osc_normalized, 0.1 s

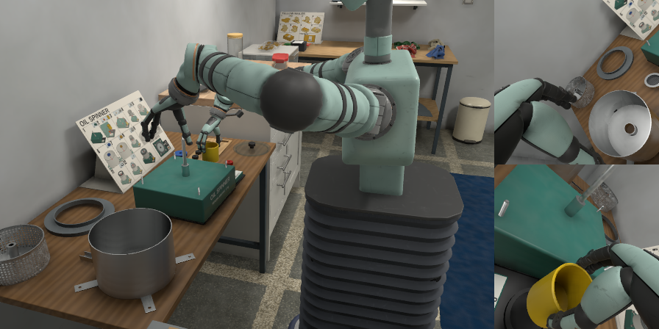R 581 -285 870, -1 1 -100, 52 85 0, 58, tips 13 5 105, 20 76 106, 5 76 105. L 460 290 1145, 0 0 -100, -100 8 0, 81, tips 13 10 103, 18 -89 104, 3 -90 105. Base. Camera 56 1090 1501, 24 -87 -43, -96 -26 -1

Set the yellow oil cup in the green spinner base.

[0.003, -0.008, -0.076, 0.000, 0.000, 0.000, -0.06, 0.000, 0.000, 0.000, 0.000, 0.000, 0.000, 0.000, 0.000, 0.000, 0.000, 0.000, 0.000, 0.000, 0.000, 0.000, -1.00, 0.000, 0.000, 0.000, 0.000, 0.000, 0.000, 0.000, 0.000, 0.000, 0.000, 0.000, 0.000]
